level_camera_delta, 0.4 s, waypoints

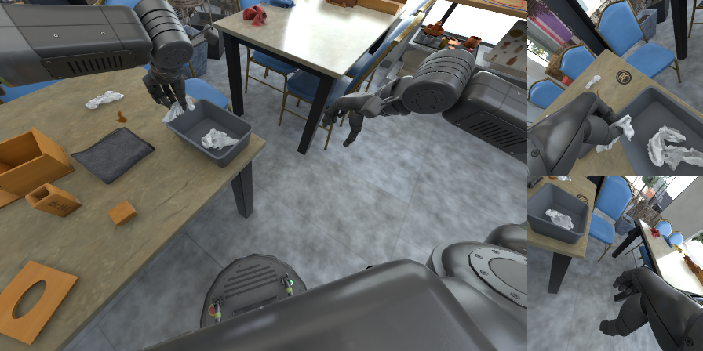R 217 349 353, 0 100 0, -47 0 89, 68, tips 15 5 125, 21 88 126, 4 88 126, -12 89 122, -28 89 109. L -222 335 430, 1 100 -1, 71 -1 -70, 0, tips 15 -39 125, 21 -51 126, 5 -48 126, -12 -47 122, -28 -86 110. Base. Camera 499, 3 86 51, 100 -4 0

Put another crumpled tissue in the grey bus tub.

R500500500500502500501t500500500i500500500m501500500r500500500l500502500 L524574541501486500500t505463480i497523489m500512493r500500500l500499500 B500500500
